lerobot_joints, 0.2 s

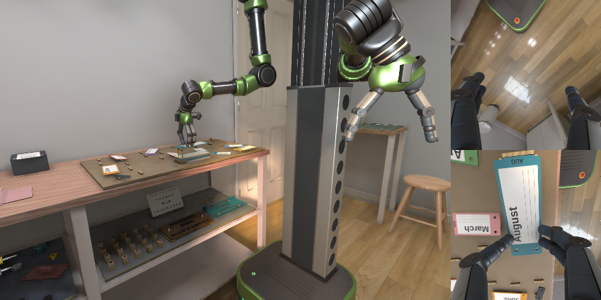R joints 17 -15 101 -39 -75 -101, 344 -374 101, 0 0 -100, -1 100 0, 39, tips 0 -28 145, 12 28 147, -12 28 147. L joints 22 -11 116 -42 -110 -89, 321 392 214, 0 0 -100, -58 82 0, 126, tips 0 75 145, 12 -74 147, -12 -74 147. Torso joints 839. Base. Camera 872 527 295, -63 -74 -22, -76 65 -3
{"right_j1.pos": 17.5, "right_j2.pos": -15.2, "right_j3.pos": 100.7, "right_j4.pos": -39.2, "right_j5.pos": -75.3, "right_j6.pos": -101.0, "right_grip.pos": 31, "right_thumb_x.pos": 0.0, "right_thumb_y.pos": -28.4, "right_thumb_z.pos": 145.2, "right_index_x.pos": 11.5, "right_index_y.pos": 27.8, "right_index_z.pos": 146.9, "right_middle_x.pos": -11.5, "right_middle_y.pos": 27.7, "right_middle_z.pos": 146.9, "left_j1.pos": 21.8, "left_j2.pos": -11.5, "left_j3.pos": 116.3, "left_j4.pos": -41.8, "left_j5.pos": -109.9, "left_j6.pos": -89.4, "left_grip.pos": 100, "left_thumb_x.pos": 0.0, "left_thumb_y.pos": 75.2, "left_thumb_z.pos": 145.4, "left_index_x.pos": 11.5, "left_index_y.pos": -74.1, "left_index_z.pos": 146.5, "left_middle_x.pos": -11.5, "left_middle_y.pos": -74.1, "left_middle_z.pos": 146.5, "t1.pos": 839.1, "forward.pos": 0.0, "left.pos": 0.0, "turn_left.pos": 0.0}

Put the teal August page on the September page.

{"right_j1.pos": 17.5, "right_j2.pos": -15.1, "right_j3.pos": 99.9, "right_j4.pos": -39.3, "right_j5.pos": -74.7, "right_j6.pos": -100.4, "right_grip.pos": 19, "right_thumb_x.pos": 0.0, "right_thumb_y.pos": -17.3, "right_thumb_z.pos": 142.3, "right_index_x.pos": 11.5, "right_index_y.pos": 18.1, "right_index_z.pos": 144.8, "right_middle_x.pos": -11.5, "right_middle_y.pos": 17.0, "right_middle_z.pos": 144.1, "left_j1.pos": 21.8, "left_j2.pos": -11.5, "left_j3.pos": 116.3, "left_j4.pos": -41.7, "left_j5.pos": -109.9, "left_j6.pos": -89.4, "left_grip.pos": 100, "left_thumb_x.pos": 0.0, "left_thumb_y.pos": 75.2, "left_thumb_z.pos": 145.4, "left_index_x.pos": 11.5, "left_index_y.pos": -74.1, "left_index_z.pos": 146.5, "left_middle_x.pos": -11.5, "left_middle_y.pos": -74.1, "left_middle_z.pos": 146.5, "t1.pos": 839.1, "forward.pos": 0.0, "left.pos": 0.0, "turn_left.pos": 0.0}
